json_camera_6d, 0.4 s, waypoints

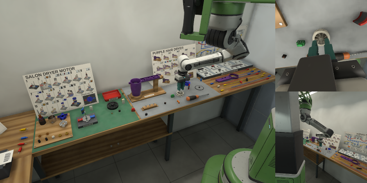R 330 -25 1358, 3 84 55, 92 -24 31, 20. Base. Camera 793, -3 -83 -55
{"arm": {"position": [0.330, -0.025, 1.358], "rotation": [-0.389, -0.497, 0.776, 0.921, -0.235, 0.311], "gripper": 0.020}, "base": [0.000, 0.000, 0.000]}

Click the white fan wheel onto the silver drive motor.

{"arm": {"position": [0.331, -0.002, 1.372], "rotation": [-0.389, -0.494, 0.778, 0.921, -0.242, 0.307], "gripper": 0.020}, "base": [0.000, 0.000, 0.000]}
